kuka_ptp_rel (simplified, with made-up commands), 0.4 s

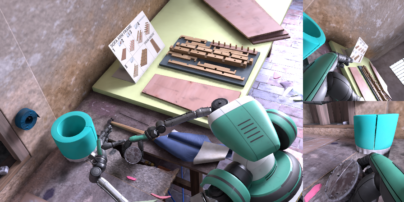R joints 103 3 -92 57 109 -16 18, 682 231 24, -12 72 -69, 87 41 28, 76, tips 19 -13 122, 24 77 129, 3 80 126, -19 81 124, -35 77 112. L joints 81 56 -33 69 142 -63 21, 678 279 258, -13 -99 0, -99 13 0, 96, tips 15 12 123, 21 -106 124, 4 -106 125, -12 -107 122, -28 -104 102. Torso joints 60. Base. Camera -199 782 1445, 53 -46 -71, -74 -67 -12

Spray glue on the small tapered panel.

R: PTP_REL {A1 -1.53, A2 1.22, A3 3.34, A4 1.00, A5 1.44, A6 -0.13, A7 -2.04}
R: GRIP(60.9)
R: SET_thumb({thumb_x -0.9, thumb_y -0.1, thumb_z -0.1})
L: PTP_REL {A1 -0.04, A2 0.10, A3 0.03, A4 0.22, A5 0.02, A6 0.10, A7 0.07}
